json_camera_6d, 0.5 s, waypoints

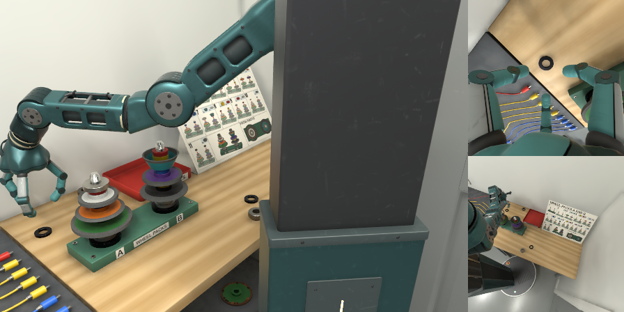R -445 108 890, 1 91 41, 95 12 -28, 62, tips 0 -40 147, 34 20 146, -34 20 146. Base. Camera 541, -1 -91 -41
{"arm": {"position": [-0.445, 0.108, 0.890], "rotation": [0.303, -0.396, 0.867, 0.953, 0.120, -0.279], "gripper": 0.062, "thumb": [0.000, -0.040, 0.147], "index": [0.034, 0.020, 0.146], "middle": [-0.034, 0.020, 0.146]}, "base": [0.000, 0.000, 0.000]}

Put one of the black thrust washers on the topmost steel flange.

{"arm": {"position": [-0.444, 0.143, 0.906], "rotation": [0.303, -0.396, 0.867, 0.953, 0.120, -0.279], "gripper": 0.063, "thumb": [0.000, -0.039, 0.147], "index": [0.034, 0.020, 0.146], "middle": [-0.034, 0.020, 0.146]}, "base": [0.000, 0.000, 0.000]}
